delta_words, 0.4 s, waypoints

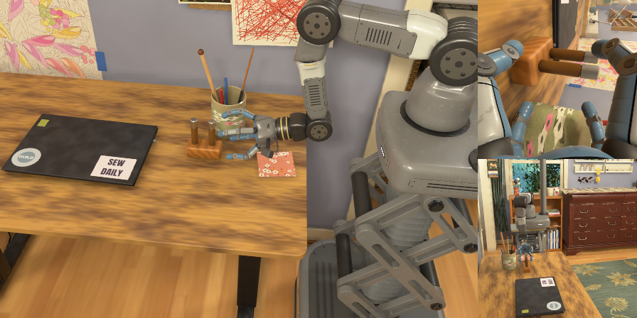R -6 761 921, -96 26 9, -12 -68 73, 89, tips 0 -51 124, 51 0 123, 0 51 123, -51 0 123. Camera 832, 2 67 74, 100 -3 0

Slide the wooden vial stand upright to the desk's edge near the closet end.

R left 67 down 18 away 10 tipaway 0t500500500i500500500m500500500r500500500
